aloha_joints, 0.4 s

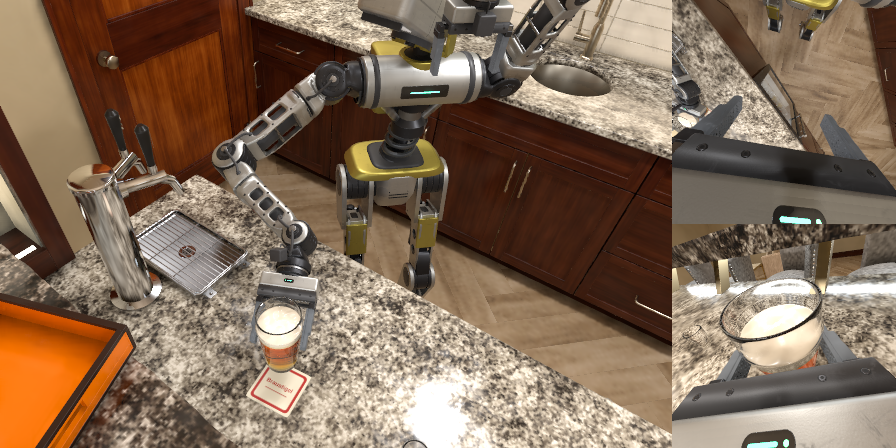R joints 39 58 -47 96 -2 -49 -105, 617 -402 113, 91 -29 -31, -31 -95 0, 81. L joints 156 9 -104 76 -27 104 -112, 290 -2 466, 0 0 -100, 0 100 0, 110. Torso joints 472. Camera 1110 -411 881, -70 15 -69, 17 98 4
[2.719, 0.155, -1.812, 1.331, -0.463, 1.823, -1.962, 1.00, 0.675, 1.005, -0.824, 1.684, -0.028, -0.860, -1.838, 0.74, 0.472]

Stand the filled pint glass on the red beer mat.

[2.720, 0.158, -1.812, 1.335, -0.462, 1.822, -1.961, 1.00, 0.682, 1.004, -0.826, 1.678, -0.023, -0.850, -1.846, 0.64, 0.472]
